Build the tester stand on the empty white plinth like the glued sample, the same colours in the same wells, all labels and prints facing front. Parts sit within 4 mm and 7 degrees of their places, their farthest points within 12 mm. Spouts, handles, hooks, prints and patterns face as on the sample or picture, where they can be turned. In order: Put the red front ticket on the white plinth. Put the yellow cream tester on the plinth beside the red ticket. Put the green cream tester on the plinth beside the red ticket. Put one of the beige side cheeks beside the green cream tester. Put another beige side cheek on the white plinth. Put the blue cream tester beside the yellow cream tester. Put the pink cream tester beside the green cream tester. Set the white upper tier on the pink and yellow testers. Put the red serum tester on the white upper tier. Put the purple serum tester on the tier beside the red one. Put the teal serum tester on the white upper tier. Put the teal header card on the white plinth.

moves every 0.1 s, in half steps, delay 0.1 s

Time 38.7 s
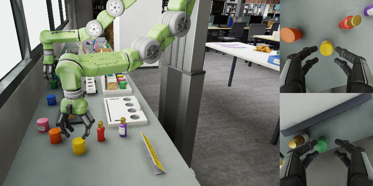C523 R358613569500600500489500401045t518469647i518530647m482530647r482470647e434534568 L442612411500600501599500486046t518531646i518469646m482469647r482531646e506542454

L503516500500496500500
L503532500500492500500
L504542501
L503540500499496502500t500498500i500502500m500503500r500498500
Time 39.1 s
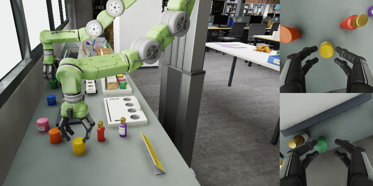C523 R358613569500600500489500401045t518469647i518530647m482530647r482470647e434534568 L442617411500600501599500490046t518531646i518469646m482469647r482531646e506542454

L502532501t500495500i500504500m500506500r500495500
L502520501i500504500
Lt500495500i500504500m500506500r500495500
Lt500496500i500504500m500506500r500496500
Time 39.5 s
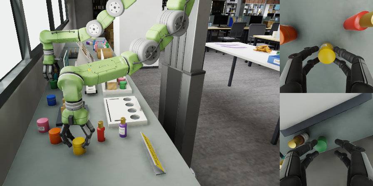C523 R358613568500600500489500401045t518469647i518530647m482530647r482470647e434534568 L442623411500600500600500491038t518526646i518472646m482475647r482527646e505543454

L503498500t500495500i500504500m500506500r500496500
Lt500501500i500504500m500501499r500495500
Li500504500m500500499r500501500
Li500504500r500501500
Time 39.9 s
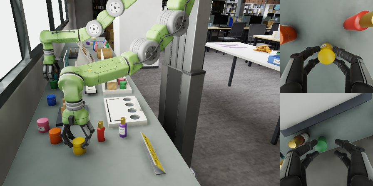C523 R358613569500600500489500401045t518469647i518530647m482530647r482470647e434534568 L442623411500600500600500491033t518525647i518477646m482476647r482524647e505543454

L503496500t500495499i500504499m500507499r500495499
L503482502t500491498i500508497m500512497r500489497
L504464508i500508497r500489497
L508446533m500511497
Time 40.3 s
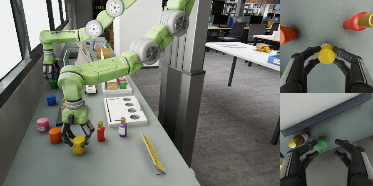C523 R358613568500600500489500401045t518469647i518530647m482530647r482470647e434534568 L442621412500600500600500491029t519523646i518478646m482478647r482524646e505543454

L513436562500504500500i500509497m500512496r500490497e527516538
L517440588500522500500t500492498i500510497m500513496r500488497e534524548
L517452600500542500500t500491497i500511496m500514495r500487496
L521468608501560498500i500512496r500486496
